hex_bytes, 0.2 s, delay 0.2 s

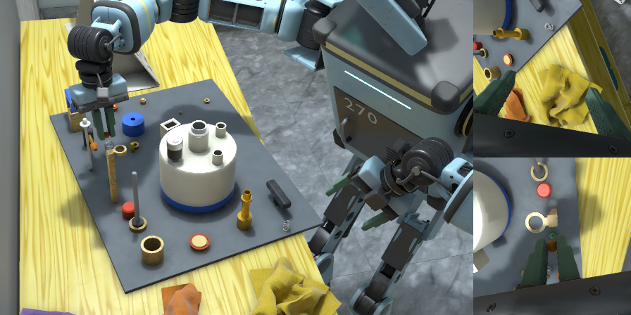R -236 887 1056, 9 98 -15, -85 -1 -53, 13. L 277 880 850, -46 85 25, 75 53 -40, 90. Base. Camera 1911, 4 67 74, 100 -6 0

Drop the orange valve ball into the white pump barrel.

8EA5E47B880380581CE9C8008008008008008002E9800800800
